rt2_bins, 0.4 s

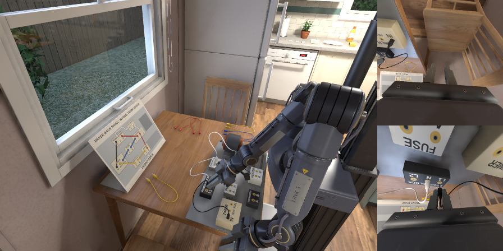R 399 244 75, 60 27 -75, -41 91 0, 10. L 273 518 144, 60 0 -80, 0 100 0, 22. Base. Camera 263 899 837, 29 -78 -56, -93 -36 2

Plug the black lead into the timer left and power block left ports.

0 127 128 117 128 128 128 255 128 128 128 128 128 128 204 128 128 128
